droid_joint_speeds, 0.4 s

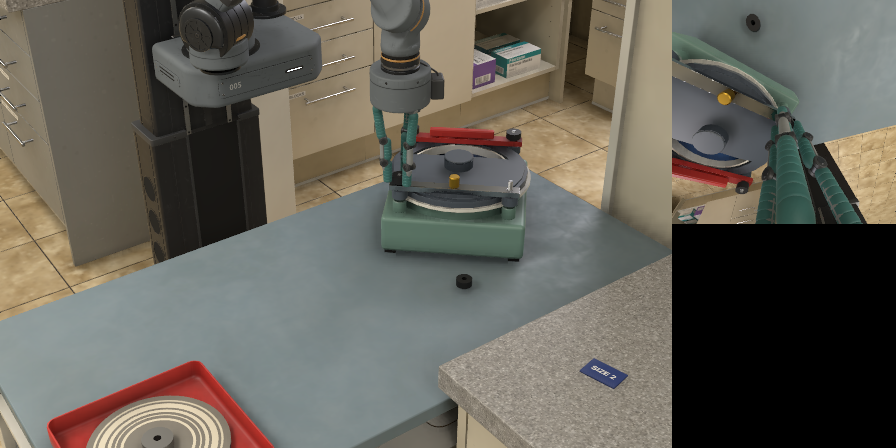R joints 27 -55 31 106 -13 50 -15, 521 97 149, 0 0 -100, 48 -88 0, 25. Torso joints 805. Base. Camera 1741 -798 993, -72 45 -53, 55 84 -3

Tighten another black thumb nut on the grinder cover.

[-0.15, 0.17, -0.03, 0.05, -0.03, -0.01, 2.24, 0.84, 0.000, 0.000, 0.000, 0.000]
